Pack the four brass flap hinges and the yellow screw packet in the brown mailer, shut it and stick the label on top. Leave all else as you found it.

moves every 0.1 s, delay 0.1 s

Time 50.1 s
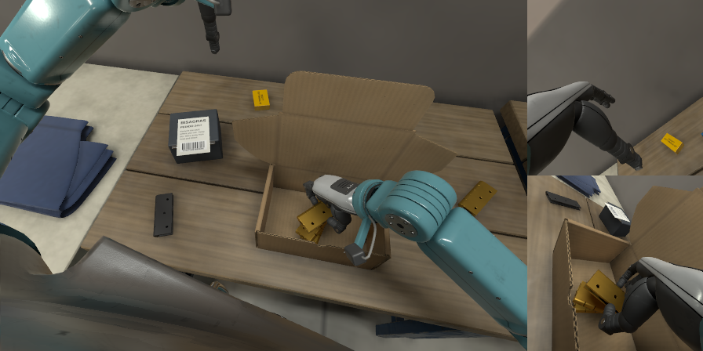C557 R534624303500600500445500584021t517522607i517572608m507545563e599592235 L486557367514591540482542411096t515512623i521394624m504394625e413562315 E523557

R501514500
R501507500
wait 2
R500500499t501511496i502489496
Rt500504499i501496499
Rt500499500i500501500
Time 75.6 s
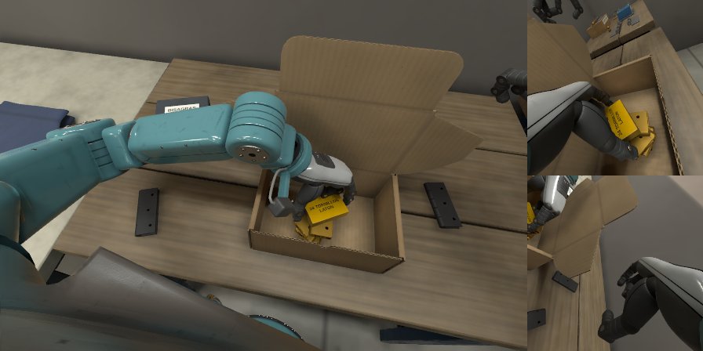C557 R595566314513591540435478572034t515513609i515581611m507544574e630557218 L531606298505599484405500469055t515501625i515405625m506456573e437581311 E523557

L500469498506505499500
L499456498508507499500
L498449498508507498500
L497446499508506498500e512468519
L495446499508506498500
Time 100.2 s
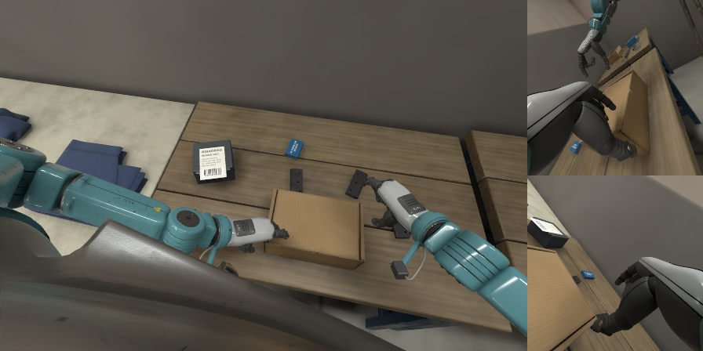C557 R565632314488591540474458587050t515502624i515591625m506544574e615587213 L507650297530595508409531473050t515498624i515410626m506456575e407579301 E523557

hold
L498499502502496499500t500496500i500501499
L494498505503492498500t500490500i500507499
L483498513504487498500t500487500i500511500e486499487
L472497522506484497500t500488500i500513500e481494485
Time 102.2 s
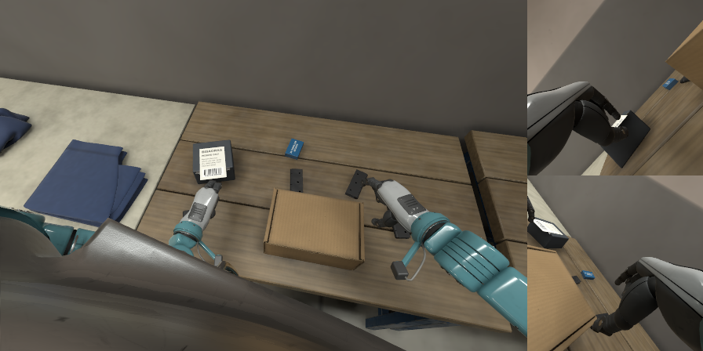C557 R565632314488591541474458587050t515502624i515591625m506544574e615587213 L472656334510568572478573435008t515470624i515436625m506456574e406592280 E523557

L495506510508483495500
L497504509508483496500
L498503508507484496500
L499502506506487496500
L500502504504491497500
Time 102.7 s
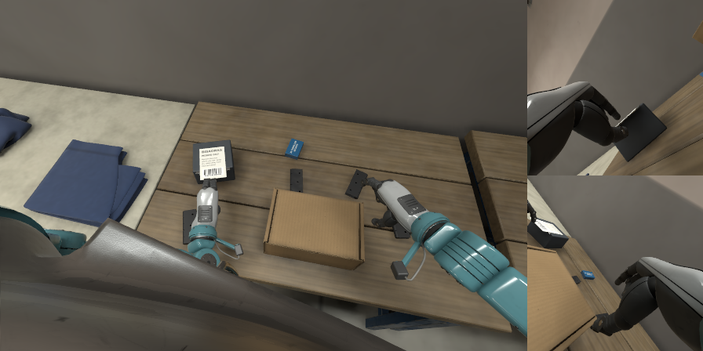C557 R565632314488591541474458587050t515502624i515591625m506544574e615587213 L470658339493557582502582443008t515470624i515436626m506456574e419602275 E523557

L500501502502495499500
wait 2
L500500500
hold
L500500503
L499500508
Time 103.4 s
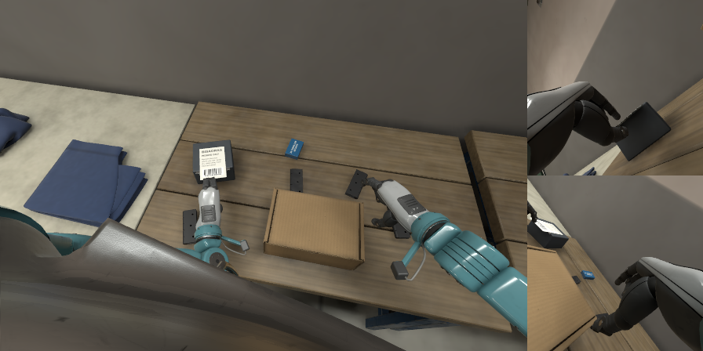C557 R565632314488591541474458587050t515502624i515591625m506544574e615587213 L469658340488555583507584446008t515470624i515436626m506456574e424605274 E523557

L498500513
L498500515
L498500515
L498500513
L498500509
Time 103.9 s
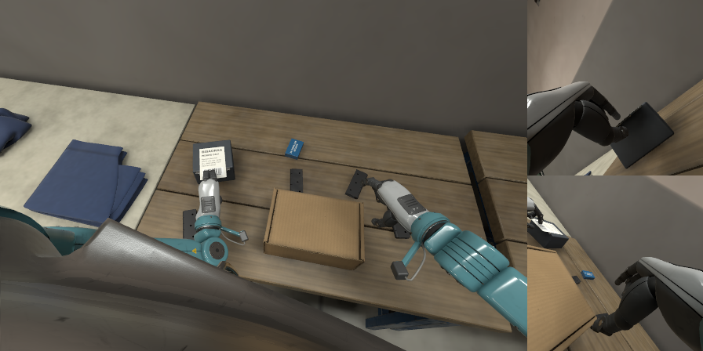C557 R565632314488591541474458587050t515502624i515591625m506544574e615587213 L469658347488555583507584446008t515470624i515436626m506456574e425604277 E523557

L499500505
hold
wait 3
Lt500498500i501504500
Lt500496500i501507500
Lt500496500
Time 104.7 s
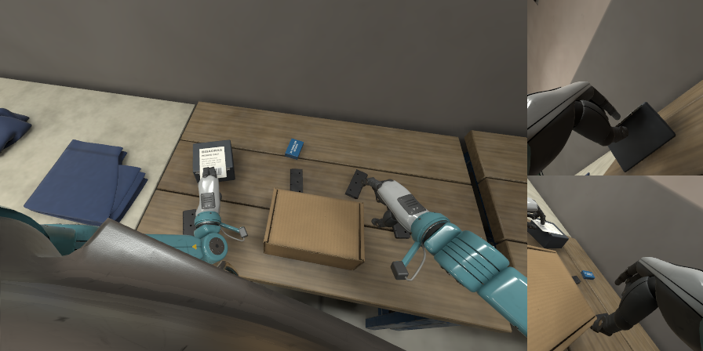C557 R565632314488591541474458587050t515502624i515591625m506544574e615587213 L468658349488555583507584446008t515469624i515437626m506456574e425604278 E523557

Lt500496500i501507499
Lt500496500i501507499
Lt500496500i500502500
Lt500496500
Lt500496500
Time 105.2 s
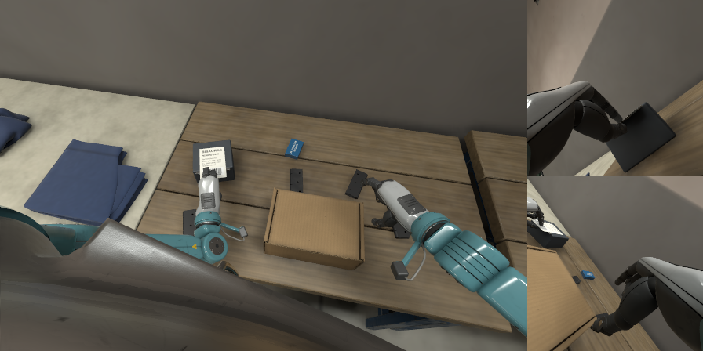C557 R565632314488591541474458587050t515502624i515591625m506544574e615587213 L468658349488555583507584446000t516463624i516444626m506456574e425604278 E523557

Lt499495500
Lt500498499i501505498
Lt501494498i502511497m500500498
Lt501490496i502515495m500500497
Lt501488495i502516494m500500497
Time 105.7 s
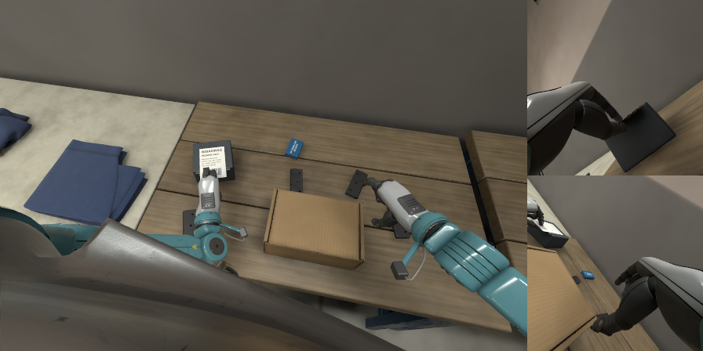C557 R565632314488591541474458587050t515502624i515591625m506544574e615587213 L468658349488555583507584446000t516461624i516445626m506456573e425604278 E523557

Lm500500497
Lt501490496m500500497
Lm500500497
Li503514495m500500497
Lm500500497
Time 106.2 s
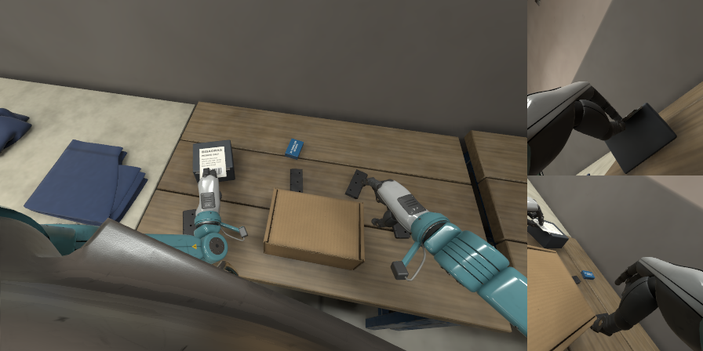C557 R565632314488591541474458587050t515502624i515591625m506544574e615587213 L468658349488554583507584446000t516459623i516445626m506456568e425604278 E523557

L500499498e498498503
L501493496m500500497
L502487494
L502483492
L501476492m500499498
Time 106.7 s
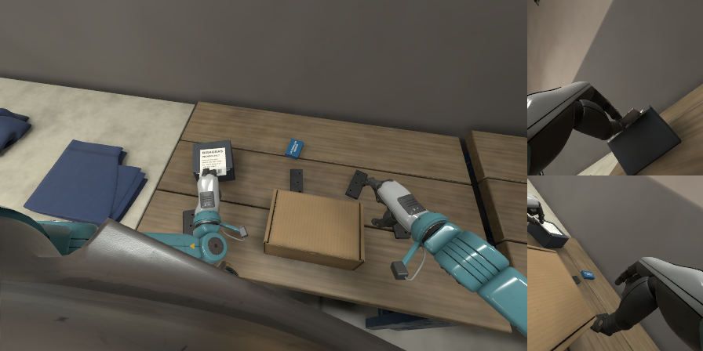C557 R565633314488591541474458587050t515502624i515591625m506544574e615587212 L469654347488555583507584445000t516458623i518448625m506456564e423603278 E523557

L500469495
L500467496500502500500
L501470496499505501500
L504476496498510503500
L508481496497514505500
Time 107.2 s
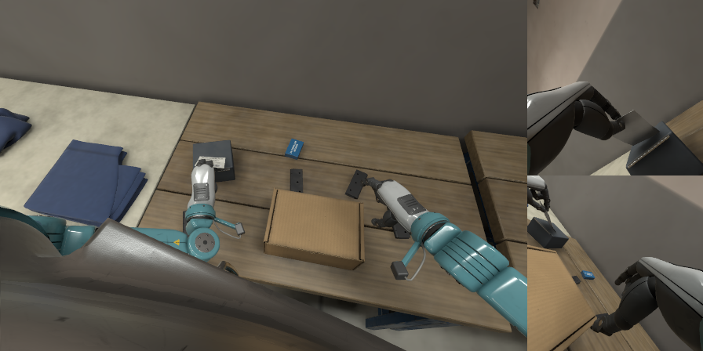C557 R565633314488591541474458587050t515502624i515591625m506544574e615587213 L469639344492556582504583444000t516458623i518448625m506455563e413598279 E523557

L512485495496517505500
L516485494495518504500e481479513
L520486492494518504500t502491497
L523486492494518504500
L525487491494519503500
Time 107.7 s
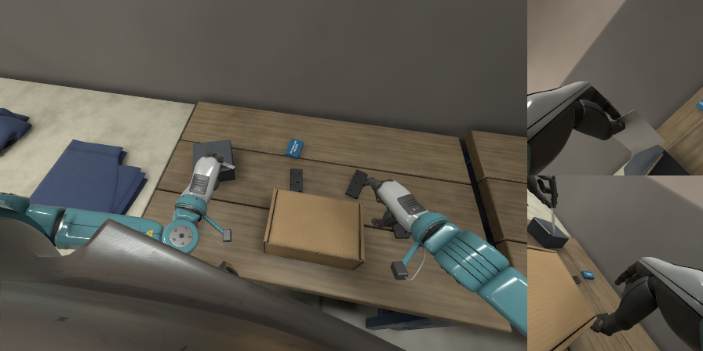C557 R565632314488591541474458587050t515502624i515591625m506544574e615587213 L478632341511563576479577439000t516458623i518448625m506455563e403588284 E523557

L526487491494519502500
L527487491494518501500
L527488491494518501500
L527489491494519501500
L526490491494519501500
